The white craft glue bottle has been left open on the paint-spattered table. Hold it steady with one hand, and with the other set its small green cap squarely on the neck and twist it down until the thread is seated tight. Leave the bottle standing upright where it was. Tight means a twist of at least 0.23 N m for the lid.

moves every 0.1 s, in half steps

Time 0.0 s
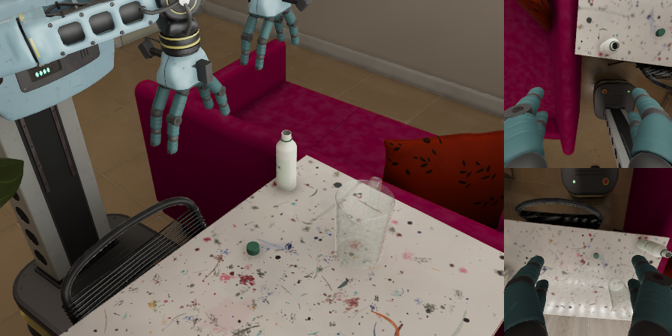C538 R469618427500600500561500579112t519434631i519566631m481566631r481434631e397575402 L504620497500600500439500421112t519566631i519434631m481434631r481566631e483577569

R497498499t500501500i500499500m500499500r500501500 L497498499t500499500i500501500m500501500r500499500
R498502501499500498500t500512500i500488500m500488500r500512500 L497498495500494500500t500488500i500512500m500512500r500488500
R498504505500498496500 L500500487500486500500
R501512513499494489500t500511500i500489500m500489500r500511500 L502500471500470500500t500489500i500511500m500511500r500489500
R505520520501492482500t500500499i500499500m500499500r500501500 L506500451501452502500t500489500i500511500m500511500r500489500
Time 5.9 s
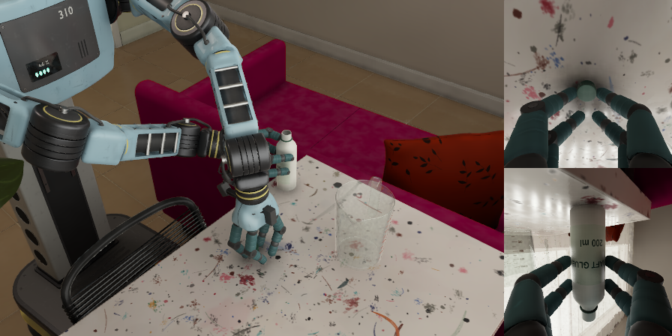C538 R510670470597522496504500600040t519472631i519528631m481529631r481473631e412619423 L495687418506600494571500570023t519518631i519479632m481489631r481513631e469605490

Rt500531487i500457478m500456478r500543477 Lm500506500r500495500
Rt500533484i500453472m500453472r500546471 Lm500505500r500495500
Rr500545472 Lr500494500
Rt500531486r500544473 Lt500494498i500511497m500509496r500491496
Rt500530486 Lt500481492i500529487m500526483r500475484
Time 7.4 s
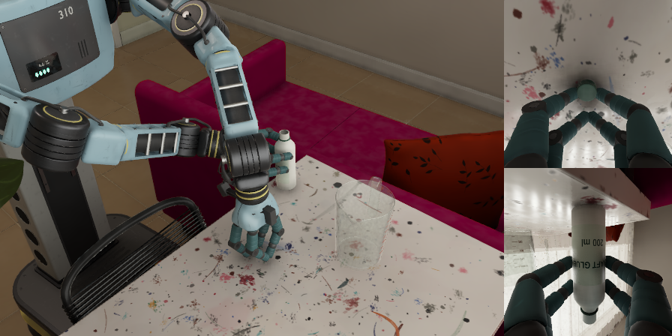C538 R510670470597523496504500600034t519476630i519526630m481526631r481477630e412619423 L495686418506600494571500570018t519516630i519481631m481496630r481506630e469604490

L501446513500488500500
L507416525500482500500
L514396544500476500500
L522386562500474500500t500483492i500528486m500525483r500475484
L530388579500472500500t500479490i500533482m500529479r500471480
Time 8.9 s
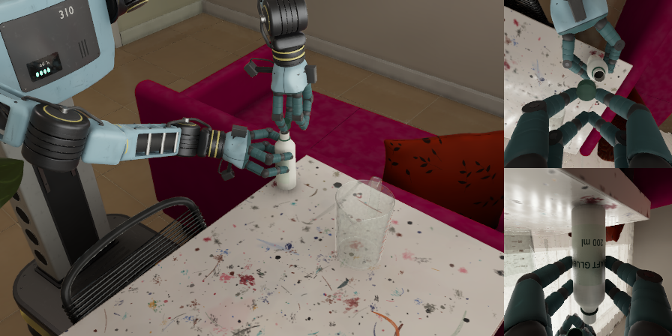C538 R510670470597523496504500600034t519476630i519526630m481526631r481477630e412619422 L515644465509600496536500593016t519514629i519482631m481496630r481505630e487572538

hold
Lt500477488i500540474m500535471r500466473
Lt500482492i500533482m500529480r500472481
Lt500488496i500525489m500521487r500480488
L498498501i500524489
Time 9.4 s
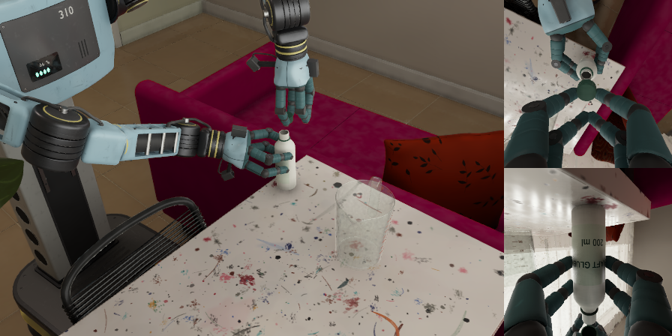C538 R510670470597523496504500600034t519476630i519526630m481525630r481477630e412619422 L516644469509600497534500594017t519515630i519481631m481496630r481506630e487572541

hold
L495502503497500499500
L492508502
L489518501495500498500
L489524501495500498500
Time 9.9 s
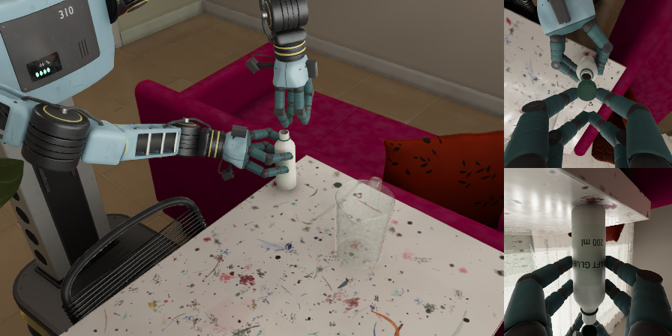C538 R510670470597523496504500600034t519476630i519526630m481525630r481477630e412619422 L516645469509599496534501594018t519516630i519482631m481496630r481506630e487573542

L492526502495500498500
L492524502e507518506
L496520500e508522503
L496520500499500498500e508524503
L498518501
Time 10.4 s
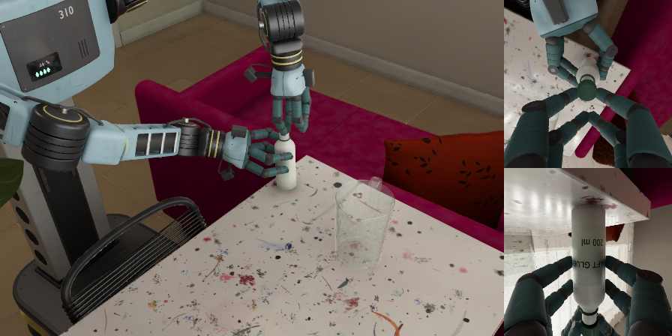C538 R510670470597523496504500600034t519476630i519526630m481525630r481477630e412619422 L515650469510599493534503594018t519516630i519482631m481496630r481506630e489576544

L498518501
L498516501
L498514501
L497510499
L498508501t500485494i500526488m500523486r500477487
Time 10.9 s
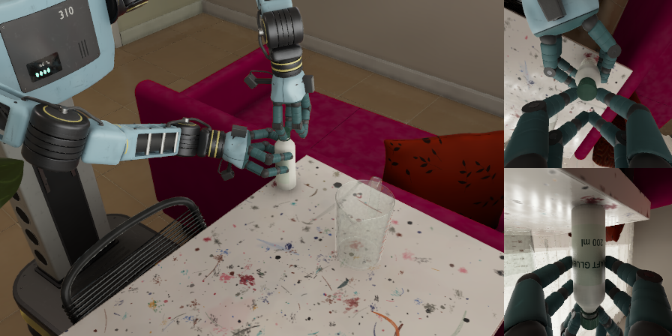C538 R510670470597523496504500600034t519476630i519526630m481526630r481477630e412619422 L515653469511599493534503594017t519516630i519482631m481496630r481506630e489578544

Lt500481492i500530485m500527482r500473483
Rt500530487i500453471m500454471r500543474 L498506501t500478489i500534480m500531477r500470478
Lt500476488i500538476m500534473r500466474
Lt500474486i500542472m500537468r500463470
Lt500472484i500544468m500540464r500461466
hold
L497504499500508500500
L497504497500522500500r500461465
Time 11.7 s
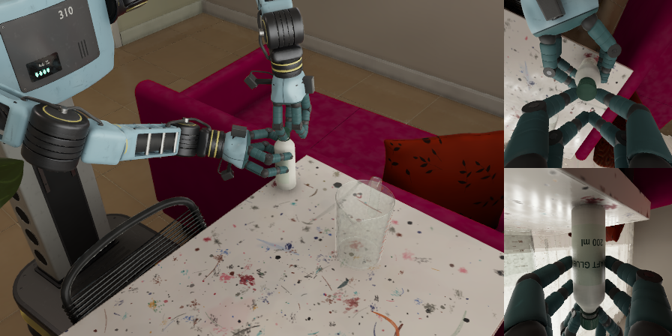C538 R510670470597523496504500600034t519476630i519526630m481525630r481477630e412619422 L515653469510599493536503593016t518514629i519482631m481497630r481506630e489578544

L495504494502542499500
L493504490502564499500
L490504487502588499500
L487506486502610499500
L483506488502626499500
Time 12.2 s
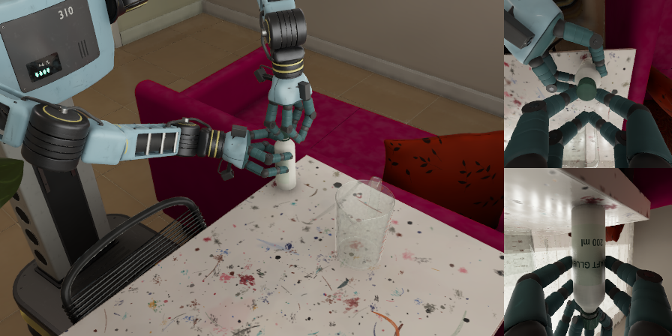C538 R510670470597523496504500600034t519476630i519526630m481525630r481477630e412619422 L514654466505599490579502561016t518514629i519482631m481497630r481506630e490580544

L480506490502636499500e506518493
L476506491502642499500e505516491
L476506496502644499500e504516489
L474506501502644499500e504516489
L476504505502644499500
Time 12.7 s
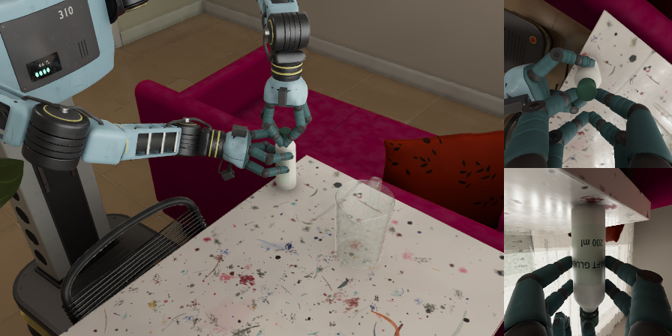C538 R510670470597523496504500600034t519476630i519526630m481526630r481477630e412619423 L509654465495599491595502469016t518514629i519482631m481497630r481506630e491583542

L476504511502644499500
L480504514503644501500
L482506517503644501500
L485504520503644501500
L490504522503644501500e501506493
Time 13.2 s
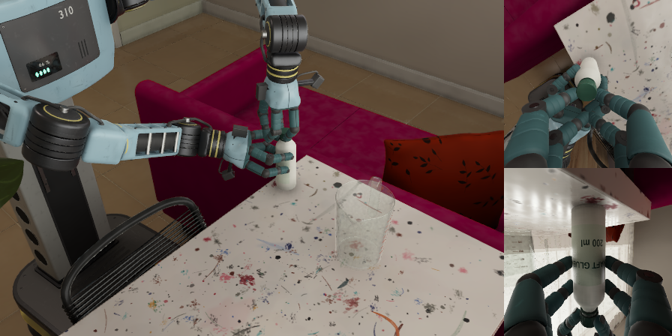C538 R510670470597523496504500600034t519476630i519526630m481525630r481477630e412619423 L505654468491600501525503403016t518514629i519482631m481497630r481506630e491586541

L495504522503644501500
L499504522503644501500
L504504522503644501500
L507504521503644501500
L511504519503644501500e501502502
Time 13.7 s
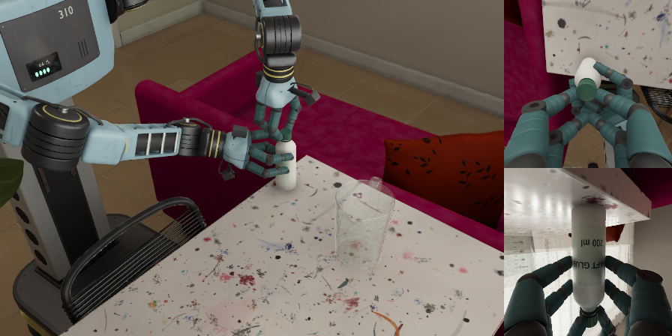C538 R510670470597523496504499600034t519476630i519526630m481525630r481476630e412619422 L506654473497599510432505427016t518514629i519482631m481497630r481506630e491587541

L516504515503642501500
L518504511503644501500
L519504507503636501500
L517504503503622501500i499544467
L515504500504604500500
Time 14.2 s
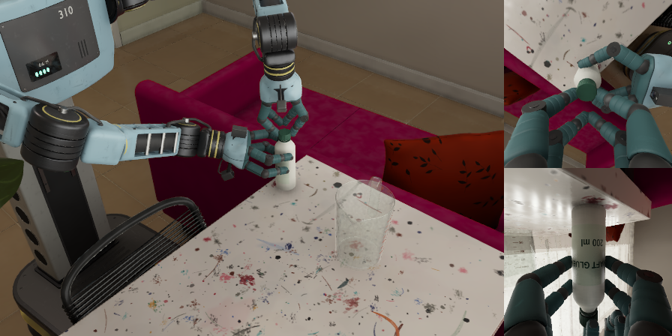C538 R510670470597523496504499600034t519476630i519526630m481525630r481476630e412619422 L510654475506599510401505511016t518514629i519482630m481497630r481506630e492587544

L513504499504586500500
L509504496502570499500
L507504497502556499500e500498500
L505504496502546499500
L503504497502538499500
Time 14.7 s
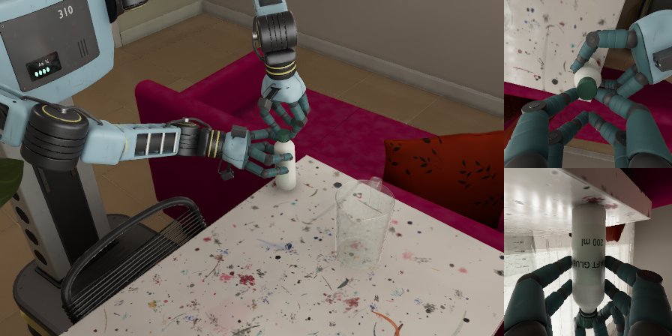C538 R510670470597523496505499600034t519476630i519526630m481524630r481476630e412619422 L512654475510599507415505552015t519514629i519483630m481497630r481506630e492587545

L503504497502532499500
L501504497500528500500
L501504497500522500500
hold
hold
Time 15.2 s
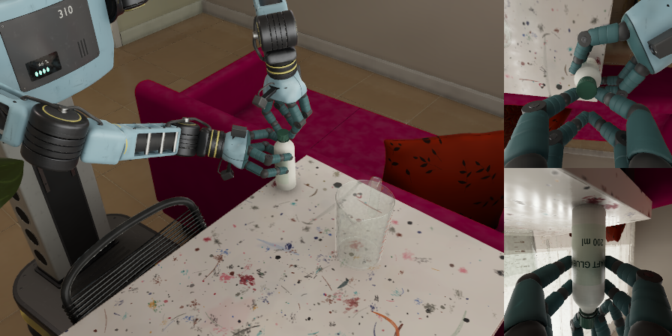C538 R510670469597523495505499600034t519476630i519526630m481524630r481476630e412619422 L513654475511599505424505564014t520514629i519483630m481497630r481506630e492588546

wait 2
Rt500523491i500462481m500464481r500535483 L497502499t499479490i500535479m500532475r500468476
Rt500508498i500486496m500487496r500513496 L497500499t500492497i500513495m500512493r500488494
Rt500499500i500501500m500501500r500499500 L497498497t500501500i500499500m500499500r500501500
Rt500497500i500503500m500503500r500497500 Lt500503500i500497500m500497500r500503500
Rt500496500i500505500m500504500r500496500 L497498497t499504500i500496500m500496500r500505500
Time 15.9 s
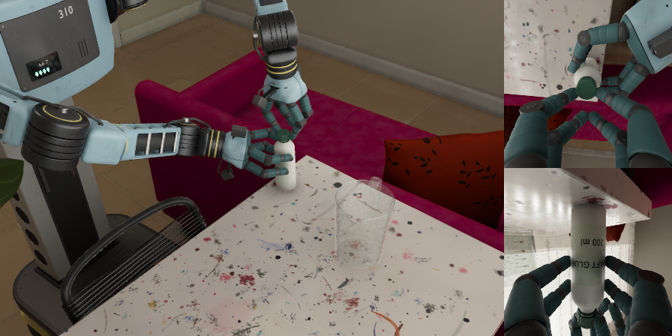C538 R510670470597523495505500600040t519472630i519529630m481527630r481472631e412619422 L513654474511599505424505565020t520517630i519480630m481494631r481508630e492588546

R496498502t500484500i500517500m500518500r500483500 L496494500502502499500t499518501i500483500m500476500r500522500
R483494501t499473500i500524500m500523500r500473499 L496476500t499530501i500466499m500464500r500534501
R463490502t499480500i500518500m500520500r500480500 L496456502t499531501i500468500m500461500r500537500
R437484503t499491500m500511500r500489500e492482468 L497432499t500518500i500482500r500526500
R415478502i500503500r500498500 L497412499t500507500i500495500
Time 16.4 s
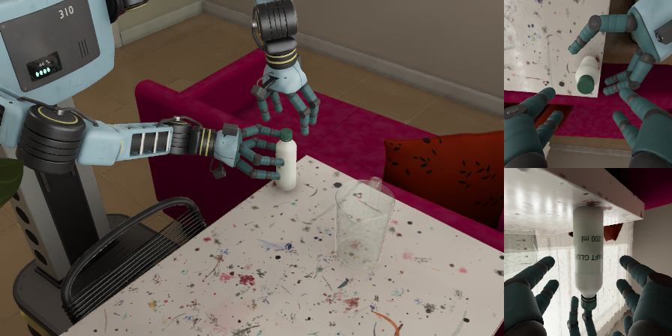C538 R504669470597523496504500600084t518449630i519550631m481549631r481449631e411618419 L513647474512599506425505566084t519550631i519449631m481454631r481546631e491586546

R402474503 L497402499t500501500
R398468503 L498398501
R400460502 L498410501e491466495
R409454503 L497430499e492470493
R424456502 L497456499
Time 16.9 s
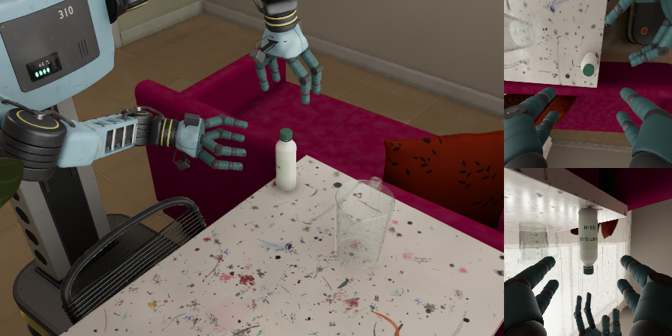C538 R484661471597523496504500600085t518450631i519550631m481550631r481450631e407614410 L513629475512599506425505566084t519550631i519450631m481450631r481549631e490579546

R444464502
R465478501
hold
hold
hold
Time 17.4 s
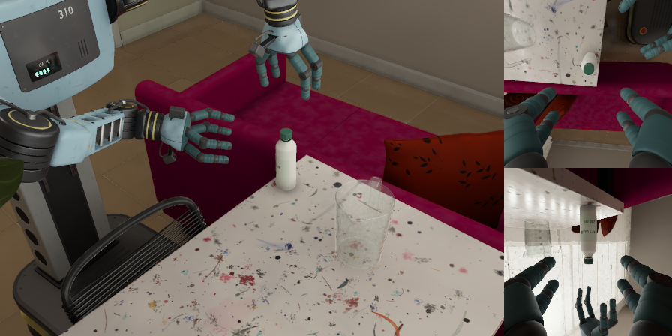C538 R479658471597523496504500600085t518450631i519550631m481550631r481450631e406612407 L513628474511599506425505566084t519550631i519450631m481450631r481549631e489578546

R497498499
hold
hold
hold
L497498499
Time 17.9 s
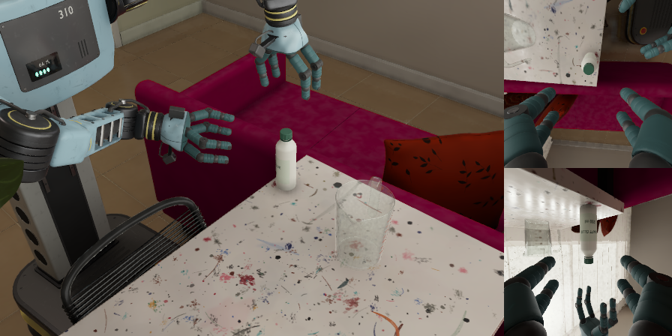C538 R479658471597523496504500600085t518450631i519550631m481550631r481450631e406612407 L513628474511599506425505566084t519550631i519450631m481450631r481549631e489578546

hold
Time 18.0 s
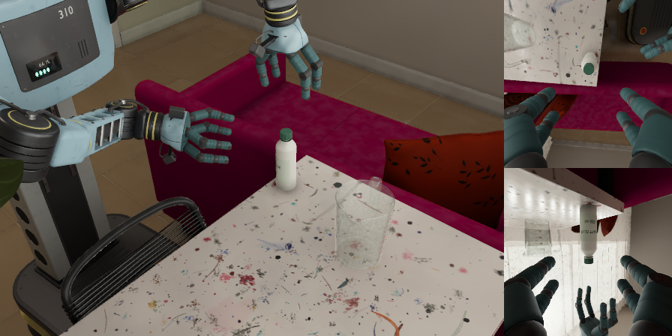C538 R479658471597523496504500600085t518450631i519550631m481550631r481450631e406612407 L513628474511599506425505566084t519550631i519450631m481450631r481549631e489578546

hold
hold
hold
hold
hold
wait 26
done
